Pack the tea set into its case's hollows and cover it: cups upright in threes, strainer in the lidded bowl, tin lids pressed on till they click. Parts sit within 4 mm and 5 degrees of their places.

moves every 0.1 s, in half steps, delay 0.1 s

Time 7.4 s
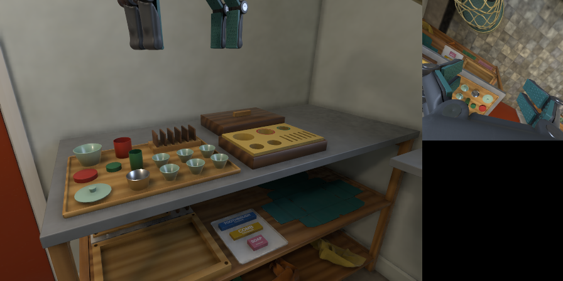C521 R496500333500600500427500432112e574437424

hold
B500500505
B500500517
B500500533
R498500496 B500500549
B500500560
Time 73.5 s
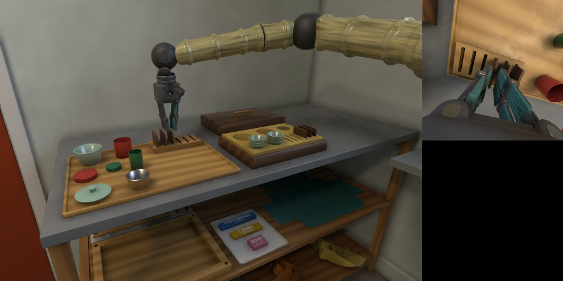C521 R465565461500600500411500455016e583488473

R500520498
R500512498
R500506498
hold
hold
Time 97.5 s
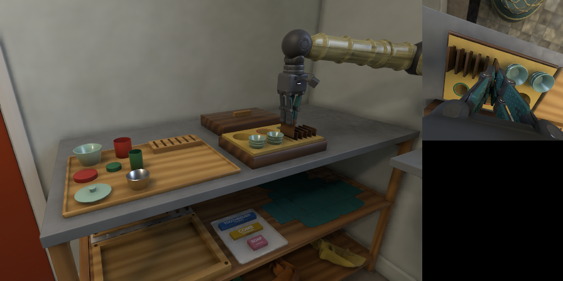C521 R567556451500600500410500456005e684510472

hold
R500508500
R498518502
R498528502
R500534500
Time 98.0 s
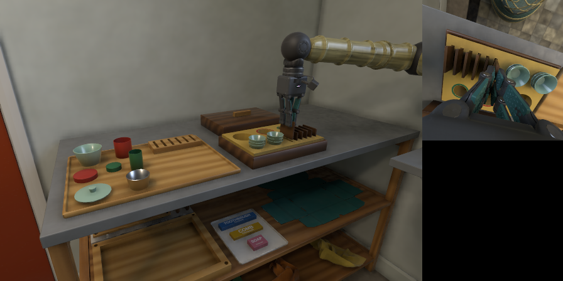C521 R567559451500600500410500456005e685510472

R500532498
R500526498
R500520500
R500516500
R500510498
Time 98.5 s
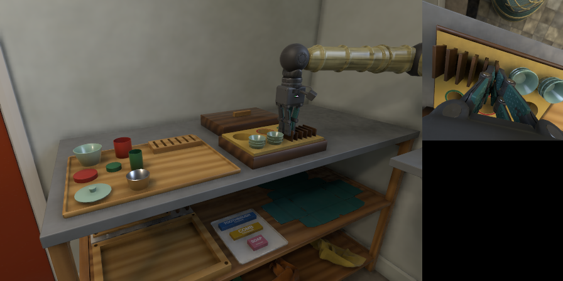C521 R567566451500600500410500456005e685511472

R500506498
hold
R500502500500500500510
R500502500500500500507
R498500498
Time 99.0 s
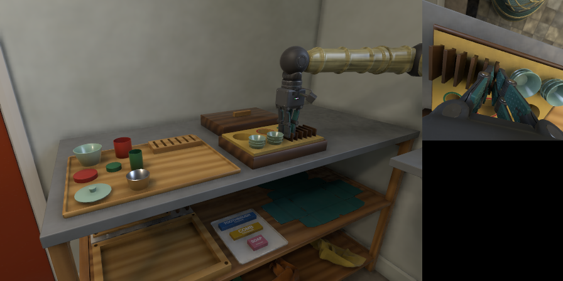C521 R567568451500600500410500456014e685511472

hold
R500496498
R500482498
R500466500
R498450498
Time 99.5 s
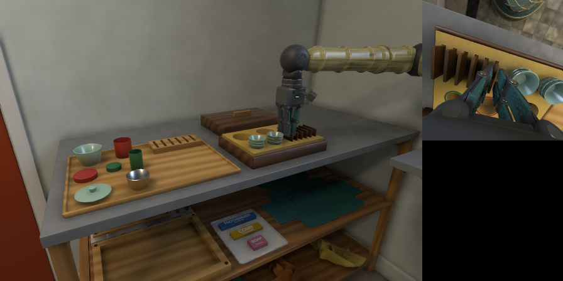C521 R567565451500600500410500456013e685511472

R494442496
R474448486504500502500
R448460474510500504503
R424474461512500504500
R410482455514500506500
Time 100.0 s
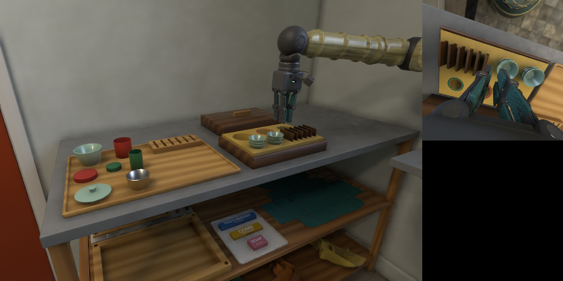C521 R559553447498600505410500456016e678506475

R406488453514500508500e390446529
R406494453514500508500
R404500453514500508500
R402500453516498508500
R406502451516500508500
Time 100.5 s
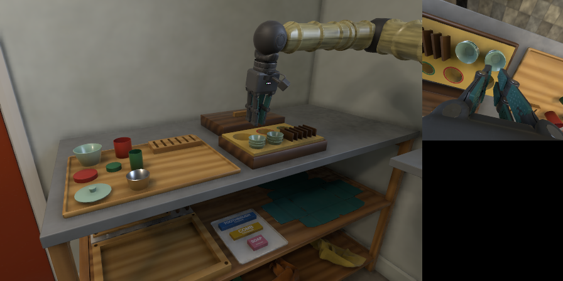C521 R534551435492598518410501456016e648491482

R406502451514500508500
R406506453514500508500e374470491
R404508453514500508500
R404510453514500510500
R406508453516498510500
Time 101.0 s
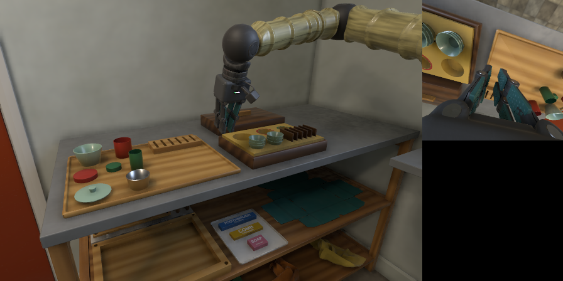C521 R509553422486594531410501456016e613480480

R408510451516498508500e378486465
R406512453514500508500
R404514453514500508500
R408512453514500508500
R408514453516500510500
